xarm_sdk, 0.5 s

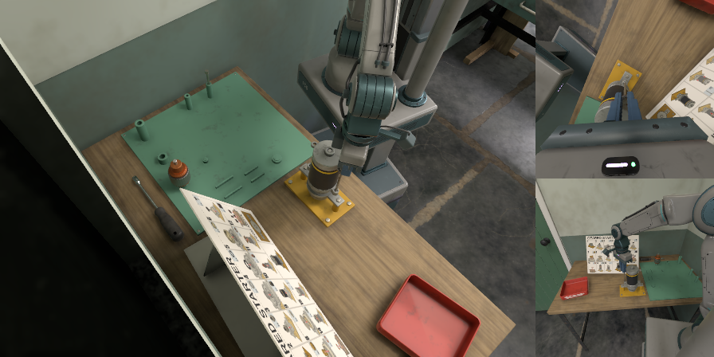R 331 370 183, 0 0 -100, 68 73 0, 9. Camera 701 711 910, -24 -46 -86, -90 44 1
arm.set_servo_cartesian([330.6, 369.5, 182.7, -180.0, 0.0, 137.2])
arm.set_gripper_position(70)

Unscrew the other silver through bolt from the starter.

arm.set_servo_cartesian([337.6, 371.4, 183.1, -179.9, 0.0, 83.5])
arm.set_gripper_position(186)
